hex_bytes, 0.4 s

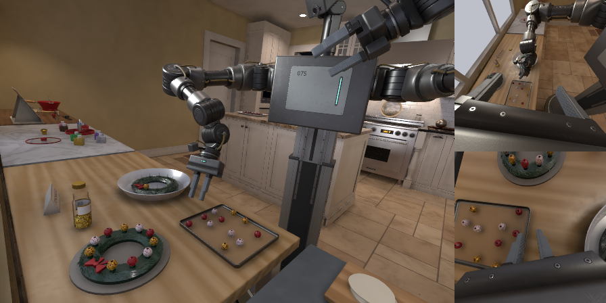R -68 323 664, -20 87 -45, -92 0 40, 25. L 228 -88 575, -69 56 47, 67 22 71, 110. Camera 389, 2 25 97, 100 -9 0

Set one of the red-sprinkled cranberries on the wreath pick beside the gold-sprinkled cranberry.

7C166F87D8197FF7C7C4A7FD8007FC801800800000
